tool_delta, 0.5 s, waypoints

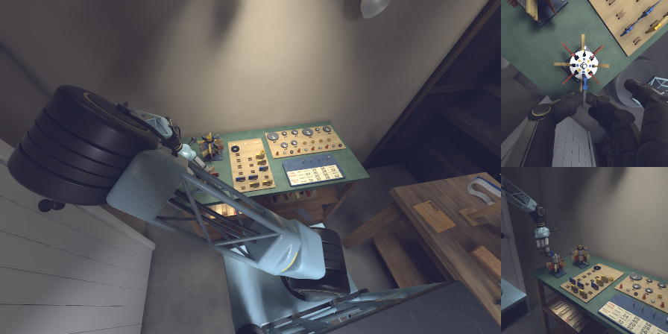R -286 715 535, 13 99 6, 81 -8 -57, 0, tips 0 -13 176, 30 79 178, 0 10 177, -30 19 178. Camera 904, 0 79 62, 100 0 0

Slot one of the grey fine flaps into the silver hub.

R499500507501500500501t500508497i500500500m500488494r500500500
